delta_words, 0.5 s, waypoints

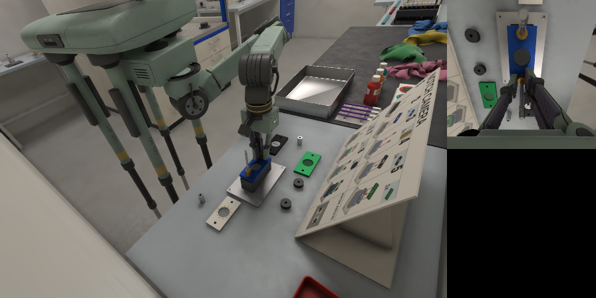R 43 444 493, 0 100 0, -80 0 60, 13. Base. Camera 532, -10 64 76, 99 16 0

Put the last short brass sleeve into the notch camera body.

R down 2 tipaway 0 open 14 B500500500
